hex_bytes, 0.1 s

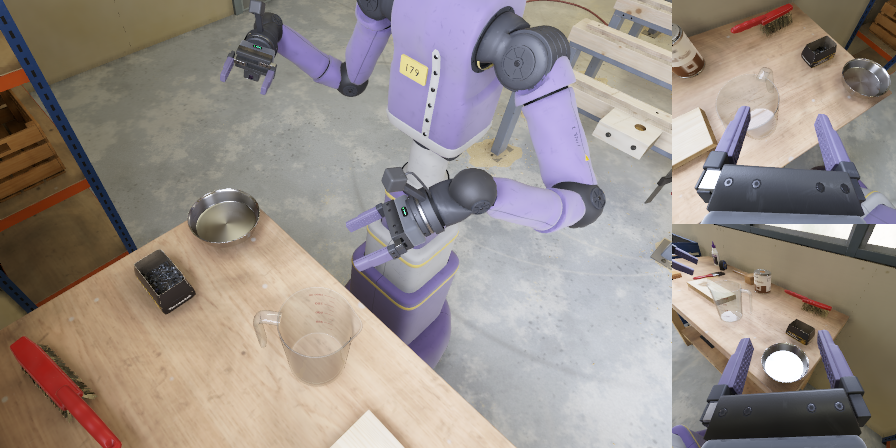R -168 516 771, -18 7 -98, -96 -24 15, 68. L 42 548 410, -87 47 -16, -13 10 99, 68. Camera 784, 1 78 63, 100 -2 0

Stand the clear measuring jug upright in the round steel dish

7FD8057FF8008008000007BB7ED90B8377657C8000
